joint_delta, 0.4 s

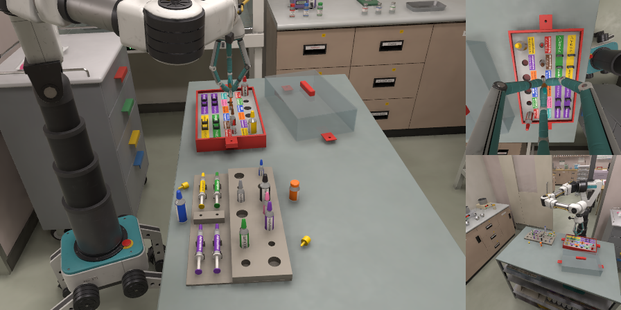R joints 77 51 -78 103 -97 93 98, 482 -189 141, -1 1 -100, -67 74 1, 6, tips 0 -8 199, 9 6 199, -9 6 199. Torso joints 461. Base. Camera 151 -1183 629, 26 78 -57, 94 -34 -4

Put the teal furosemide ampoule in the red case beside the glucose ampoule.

R517334484403485505568494t500511496i483491492m516491493
